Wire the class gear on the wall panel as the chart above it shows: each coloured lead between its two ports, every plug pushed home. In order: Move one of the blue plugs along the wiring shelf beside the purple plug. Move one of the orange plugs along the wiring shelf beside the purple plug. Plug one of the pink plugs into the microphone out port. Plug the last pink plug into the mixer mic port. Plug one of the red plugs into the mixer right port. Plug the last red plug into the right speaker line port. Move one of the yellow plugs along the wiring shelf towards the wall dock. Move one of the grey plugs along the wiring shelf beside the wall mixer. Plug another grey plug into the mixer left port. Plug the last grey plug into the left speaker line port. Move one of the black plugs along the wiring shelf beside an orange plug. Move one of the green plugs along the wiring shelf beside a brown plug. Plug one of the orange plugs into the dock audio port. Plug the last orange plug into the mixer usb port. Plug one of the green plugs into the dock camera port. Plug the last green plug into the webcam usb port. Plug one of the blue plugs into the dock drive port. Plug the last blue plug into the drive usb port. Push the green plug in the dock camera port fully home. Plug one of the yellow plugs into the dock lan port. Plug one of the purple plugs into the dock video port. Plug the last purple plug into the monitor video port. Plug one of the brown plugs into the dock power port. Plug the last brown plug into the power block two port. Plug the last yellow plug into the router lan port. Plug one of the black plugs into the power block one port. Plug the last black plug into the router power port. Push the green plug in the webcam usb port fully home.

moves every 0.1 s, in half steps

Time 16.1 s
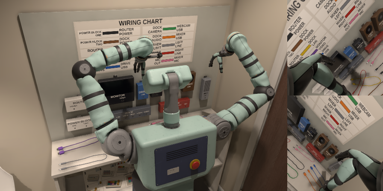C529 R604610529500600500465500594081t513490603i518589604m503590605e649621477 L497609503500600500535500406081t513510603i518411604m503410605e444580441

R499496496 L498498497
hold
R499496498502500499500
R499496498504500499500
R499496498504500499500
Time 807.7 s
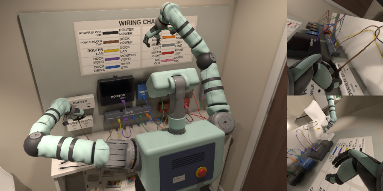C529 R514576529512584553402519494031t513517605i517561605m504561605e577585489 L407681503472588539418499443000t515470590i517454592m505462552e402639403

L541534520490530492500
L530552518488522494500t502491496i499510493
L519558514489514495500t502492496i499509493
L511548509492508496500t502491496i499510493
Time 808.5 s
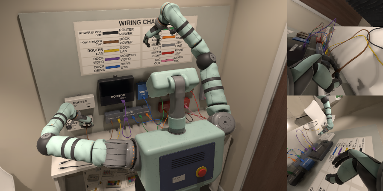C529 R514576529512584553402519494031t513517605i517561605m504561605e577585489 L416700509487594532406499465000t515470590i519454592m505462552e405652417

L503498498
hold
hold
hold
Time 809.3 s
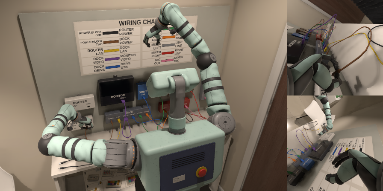C529 R514576529512584553402519494031t513517605i517561605m504561605e577585489 L414704511486595530409500458000t515470590i521455591m505462552e405653418

L491520511498484497500t504489494i498511492
L494512509497490499500t502490495i500510493
L498504511t501492496i501507495
L500500510i501507496
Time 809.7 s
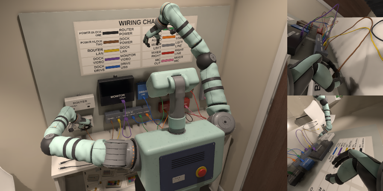C529 R514576529512584553402519494031t513517605i517561605m504561605e577585489 L413707513486595527413500451000t517470590i517454591m505462552e406656421

L500498507
L502498503
hold
hold
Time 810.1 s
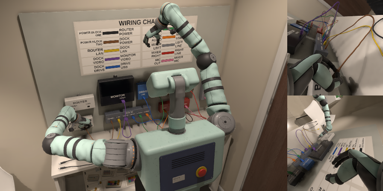C529 R514576529512584553402519494031t513517605i517561605m504561605e577585489 L412708515485595527413500451000t517470590i516454591m505462552e407656422

hold
L504498499500504500500
L507500500500508500500
L510500500497510499500
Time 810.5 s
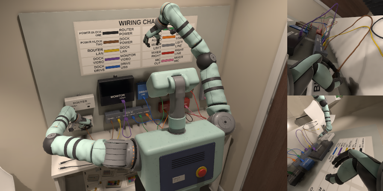C529 R514576529512584553402519494031t513517605i517561605m504561605e577585489 L413708515487595527411500455000t517470590i516454591m505462552e407657423

L511500502497510499500e509498520
L511500502497510499500
L510498500497510499500
hold
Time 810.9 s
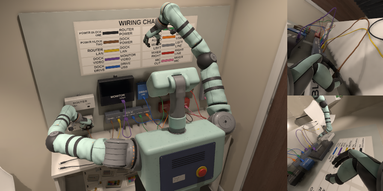C529 R514576529512584553402519494031t513517605i517561605m504561605e578585489 L415709515489596526408500461000t517470590i516454591m505462552e409656426

L504496499
hold
L503496498t499492496i502508495
hold
hold
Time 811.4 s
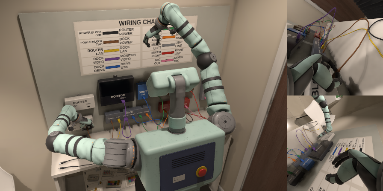C529 R514576529512584553402519494031t513517605i517561605m504561605e578585489 L415709515489596526408500461000t517470590i517454591m505462552e409657426

hold
hold
hold
L501496497
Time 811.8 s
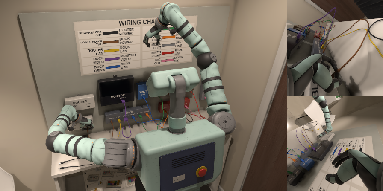C529 R514576529512584553402519494031t513517605i517561605m504561605e578585489 L415709515489596526408500461000t515470590i519454591m505462552e409657426

L499496498
L497498499
L497498499
Lt502493497i499509494
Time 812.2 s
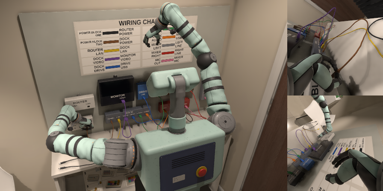C529 R514576529512584553402519494031t513517605i517561605m504561605e578585489 L414709515489596526408500461000t515470590i519454591m505462552e409657427

hold
hold
Li501508495
hold
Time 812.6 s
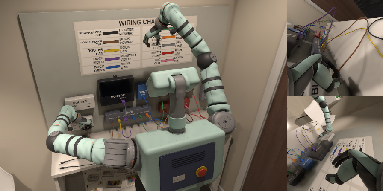C529 R514576529512584553402519494031t513517605i517561605m504561605e578585489 L414709515489596526408500461000t516471590i516454591m505462552e409657427

hold
L504496499
L506498501
L507500503
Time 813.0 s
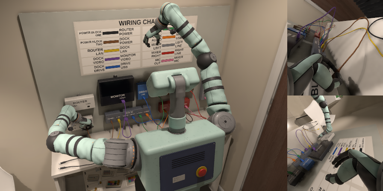C529 R514576529512584553402519494031t513517605i517561605m504561605e578585489 L414710516489596526408500461000t516471590i516454591m505462552e409657427

hold
L504498499
hold
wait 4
L503496501
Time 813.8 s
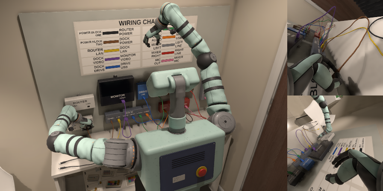C529 R514576529512584553402519494031t513517605i517561605m504561605e578585489 L414710516489596526408500461000t516471590i516454591m505462552e409657427

L502496503
L501494502
L501494502
L501494502
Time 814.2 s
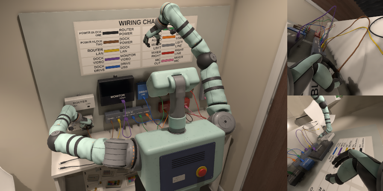C529 R514576529512584553402519494031t513517605i517561605m504561605e578585489 L414710517489596526408500461000t516471590i516454591m505462552e410657428

L501494502
L501494504
Lt500492496i502509494
Lt499490495i502511493
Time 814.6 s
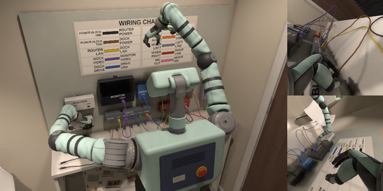C529 R514576529512584553402519494031t513517605i517561605m504561605e578585489 L414710518489596526408500462000t517470590i516454591m505462552e410657429

Lt499488494i503512492
Lt499486492i503514490
Lt500484491i503515488
L500494500503500501500t499486493i503514490
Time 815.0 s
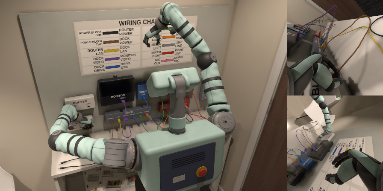C529 R514576529512584553402519494031t513517605i517561605m504561605e578585489 L414710518489596526408500462000t517470590i516454591m505462552e410657429

L500492500507502503500t499489494i502512491
L498488501507504503500t499491495i502510493
L498486501507504503500t498492496i501509494
L500486500507502503500t498493497
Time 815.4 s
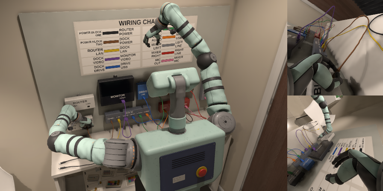C529 R514576529512584553402519494031t513517605i517561605m504561605e578585489 L414709518488595530407500464000t517470590i517454591m505462552e409658428

L500488500507502503500t498494497i500508494
L500490500506504501500i497507495
L503492501503502501500
Lt499494497i502507496
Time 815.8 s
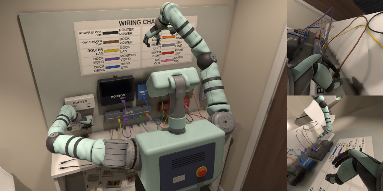C529 R514576529512584553402519494031t513517605i517561605m504561605e578585489 L413708518488593534406500465001t516471591i515453591m505462552e409658426

hold
hold
Lt499489495i501511493m500500501
L504494502503500501500t501483490i502515488
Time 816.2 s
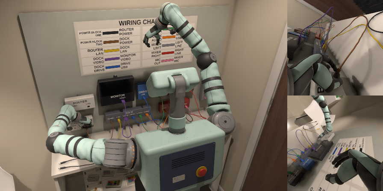C529 R514576529513584553402519494031t513517605i517561605m504561605e578585489 L413708518488593534406500465001t516471591i517454591m505462552e409657426

L505494504504500502500t501482489i502517487
Lt501481488
hold
L498496501
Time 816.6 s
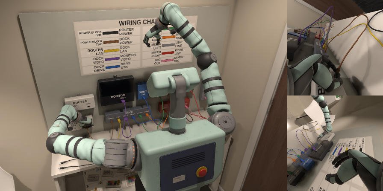C529 R514576529512584553402518494031t513517605i517561605m504561605e578585489 L414707518487593535406500465001t517471591i516454591m505462553e409658426

L498498501
L499498503
hold
L502496503
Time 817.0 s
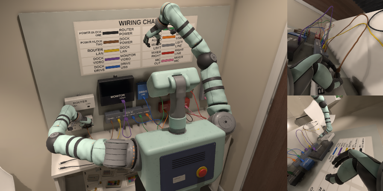C529 R514576529512584553402518494031t513517605i517561605m504561605e578585489 L414708518487593535406500465001t517471591i516454591m505462553e409658426

L501494504
hold
L498494504
hold
